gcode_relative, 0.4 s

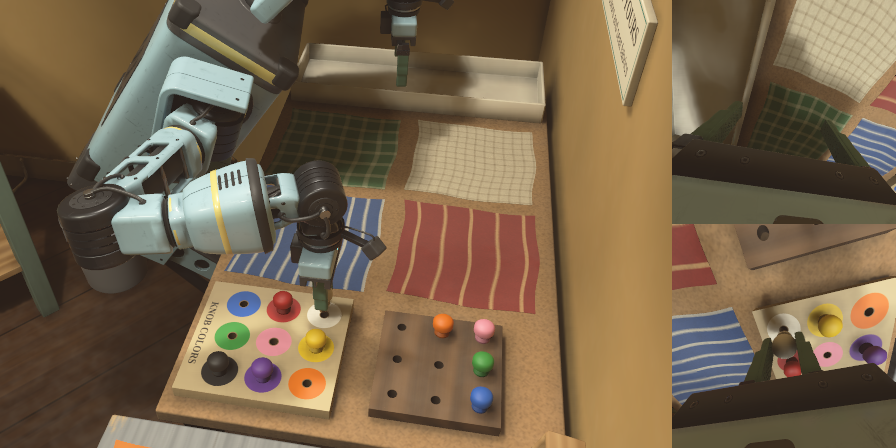R 295 -529 874, 1 0 -100, -15 -99 -1, 31. L 431 29 962, 0 0 -100, 0 -100 0, 110. Base. Camera 346 -1299 1730, -3 74 -67, 100 3 -1

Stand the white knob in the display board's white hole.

T1 G91 G1 X2.0 Y-0.6 Z-13.2 A0.0 B0.0 C0.3 S25.9
